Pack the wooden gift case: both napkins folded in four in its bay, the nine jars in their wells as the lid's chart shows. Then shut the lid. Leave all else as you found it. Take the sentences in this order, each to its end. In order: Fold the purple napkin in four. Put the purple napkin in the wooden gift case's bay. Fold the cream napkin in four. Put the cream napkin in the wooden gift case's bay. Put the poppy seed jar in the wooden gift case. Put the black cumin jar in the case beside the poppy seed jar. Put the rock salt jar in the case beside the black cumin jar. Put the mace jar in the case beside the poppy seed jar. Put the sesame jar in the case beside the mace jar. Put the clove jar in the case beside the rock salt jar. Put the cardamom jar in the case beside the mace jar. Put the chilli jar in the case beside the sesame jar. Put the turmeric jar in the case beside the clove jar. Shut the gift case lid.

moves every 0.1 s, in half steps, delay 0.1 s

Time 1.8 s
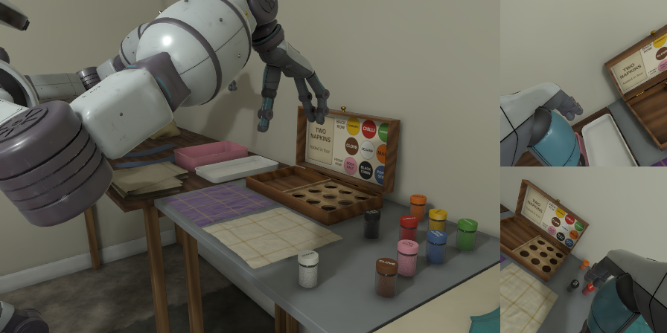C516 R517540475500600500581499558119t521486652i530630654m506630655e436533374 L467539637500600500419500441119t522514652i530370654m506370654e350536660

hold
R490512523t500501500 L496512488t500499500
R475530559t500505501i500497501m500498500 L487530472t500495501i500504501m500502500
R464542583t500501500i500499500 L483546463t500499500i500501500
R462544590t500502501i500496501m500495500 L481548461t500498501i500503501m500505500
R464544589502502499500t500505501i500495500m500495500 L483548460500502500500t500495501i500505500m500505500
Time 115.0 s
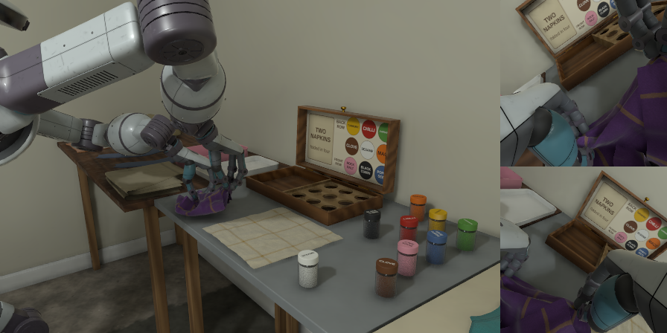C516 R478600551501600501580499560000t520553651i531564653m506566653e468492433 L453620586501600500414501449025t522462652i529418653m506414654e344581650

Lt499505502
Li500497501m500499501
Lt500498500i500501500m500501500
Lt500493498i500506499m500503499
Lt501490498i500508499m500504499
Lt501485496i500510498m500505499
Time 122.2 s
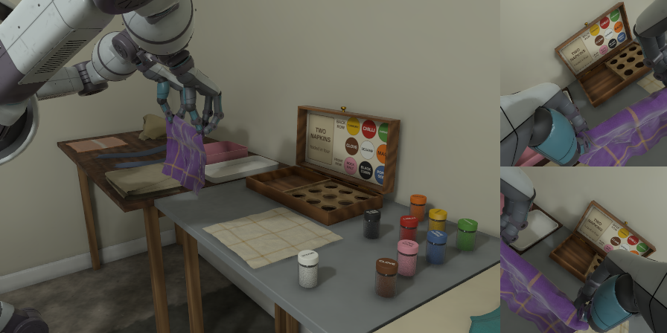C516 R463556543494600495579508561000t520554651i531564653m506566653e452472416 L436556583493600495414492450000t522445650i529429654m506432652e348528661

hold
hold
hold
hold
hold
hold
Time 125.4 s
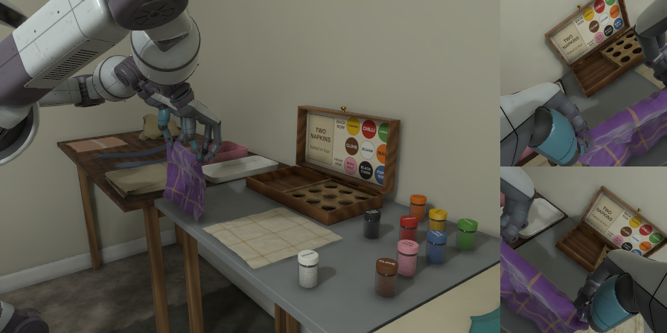C516 R462576544493600495579509561000t520554651i531564653m506566653e458477422 L435577584492600495414491450000t522445650i529429654m506432652e344540662

R524528517 L525528518
R527528517 L527528517
R528528519 L527528517e502508499
R528528519 L528528519
R528528519 L528528519
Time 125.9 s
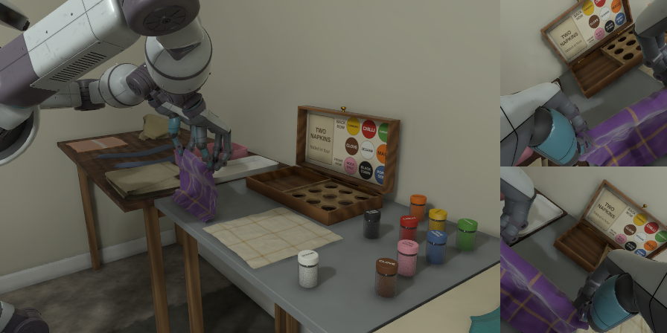C516 R468584548493600494579509561000t520554651i531564653m506566653e461480429 L441585588492600495414491450000t522445650i529429654m506432652e344544661

R527526517 L526526520
R525526515 L525526518
R524526517 L524526517
R524524517 L523526515502500499500
R523526515502500499500 L523524515
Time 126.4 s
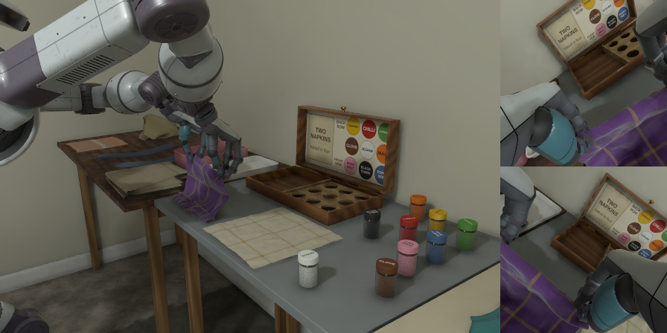C516 R476591553493600494579509561000t520554651i531564653m506566653e465483437 L449592594492600496414491450000t522445650i529429654m506432652e345548661

R524524514 L524524514500500497500e503504497
R524524514502500499500 L523524515500500497500e500508497
R523522515e513518516 L523524515e503508497
R521524516502500499500 L523526515
R523526515 L523524515500500497500
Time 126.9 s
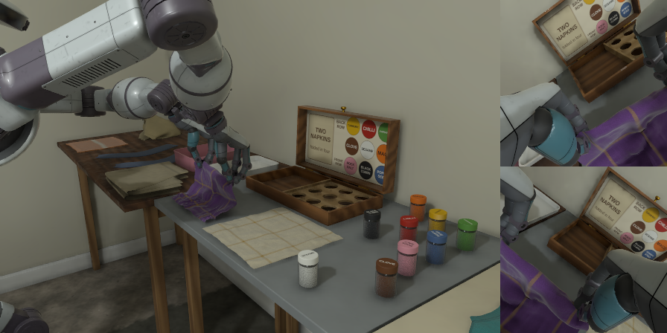C516 R481597557494600495579508561000t520554651i531564653m506566653e468485440 L454598597493600496413492451000t522445650i529429654m506432652e346550660

R524524517503500497500 L524522517
R523522515 L524522517
R523522515 L524522517502500499500
R523522515500500497500 L523524515
R523522515 L523524515500500497500
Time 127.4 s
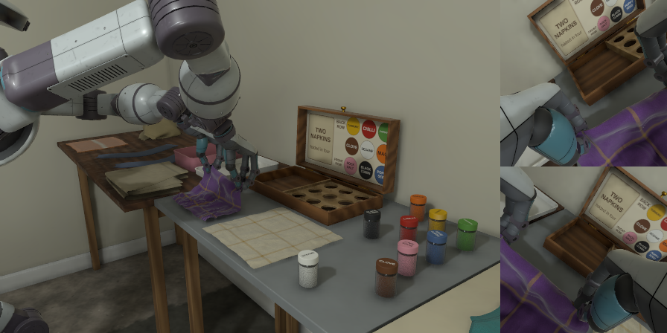C516 R488603561495600496579506561000t520554651i531564653m506566653e470489445 L461604601494600497413493451000t522445650i529429654m506432652e347553659

R521522514 L520520515
R515512509502500499500 L513512510
L504504502502500499500
hold
hold
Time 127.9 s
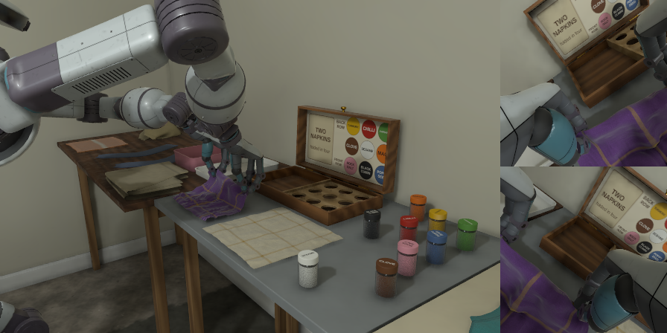C516 R491607563496600497579505561000t520554651i531564653m506566653e472492449 L464608604495600497413495451000t522445650i529429654m506432652e348555658

L500500500
hold
hold
hold
R507500505507500492500 L505500503505500491500
